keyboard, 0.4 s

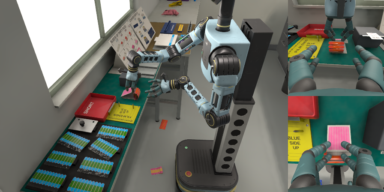R -109 805 1157, -14 99 3, 20 0 98, 23, tips 18 -20 131, 19 20 131, -19 20 131, -19 -20 131. L 9 793 1125, -93 31 18, 19 0 98, 92, tips 19 54 131, 19 -54 131, -19 -53 131, -19 54 131. Base. Camera 1675, -2 60 80, 100 3 0

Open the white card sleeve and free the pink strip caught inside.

R> d9 f17 s1 j1
